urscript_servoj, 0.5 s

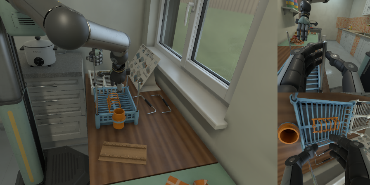R joints 64 71 -88 120 -50 -3 44, 421 -213 237, 10 46 -88, 1 89 47, 25, tips 0 -23 145, 23 21 146, 0 20 146, -23 21 146. L joints 23 53 -56 97 -48 52 104, 343 74 282, -23 -97 1, -97 23 0, 5, tips 0 12 145, 23 -10 146, 0 -10 146, -23 -10 147. Torso joints 922. Base. Camera 204 -1043 689, 33 81 -49, 94 -34 8
servoj([1.1131, 1.2321, -1.5377, 2.0988, -0.8699, -0.0578, 0.7673]) # right
rq_move(204) # right
set_thumb([0.000, -0.023, 0.145]) # right
set_index([0.023, 0.021, 0.146]) # right
set_middle([0.000, 0.020, 0.146]) # right
set_ring([-0.023, 0.021, 0.146]) # right
servoj([0.3953, 0.9247, -0.9834, 1.6976, -0.8381, 0.9085, 1.8146]) # left
rq_move(245) # left
set_thumb([0.000, 0.012, 0.145]) # left
set_index([0.023, -0.010, 0.146]) # left
set_middle([0.000, -0.010, 0.146]) # left
set_ring([-0.023, -0.010, 0.147]) # left
set_torso([0.922])
set_base([0.000, 0.000, 0.0000])

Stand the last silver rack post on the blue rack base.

rq_move(202) # right
set_thumb([0.000, -0.024, 0.145]) # right
set_middle([0.000, 0.021, 0.146]) # right
set_ring([-0.023, 0.021, 0.147]) # right
servoj([0.4024, 0.9168, -1.0035, 1.6787, -0.8431, 0.8971, 1.7857]) # left
rq_move(255) # left
set_thumb([0.000, -0.002, 0.138]) # left
set_index([0.023, -0.001, 0.143]) # left
set_middle([0.000, -0.004, 0.144]) # left
set_ring([-0.023, -0.001, 0.144]) # left
set_base([0.000, 0.000, 0.0002])
